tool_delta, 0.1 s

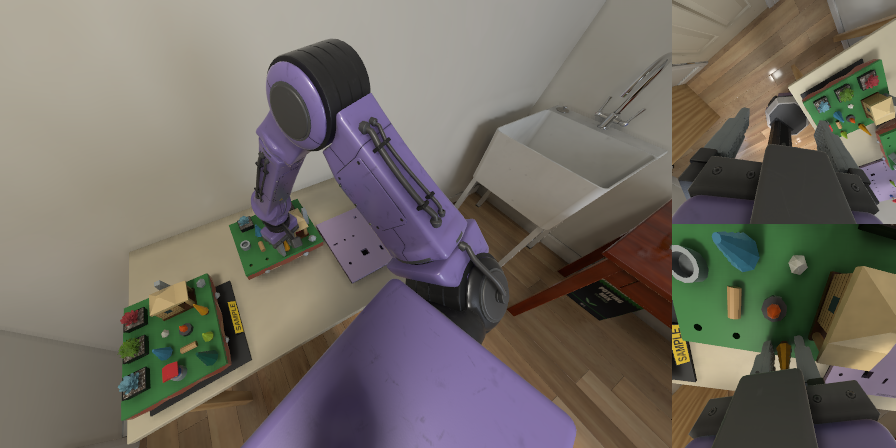R -156 610 368, 0 100 0, 62 0 78, 31. L -523 377 -106, 0 100 0, 26 0 97, 94. Base. Head -45 53. Camera 718, 0 80 60, 100 0 0

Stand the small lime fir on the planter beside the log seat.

R500500498500500500500 L500500500 B500500500
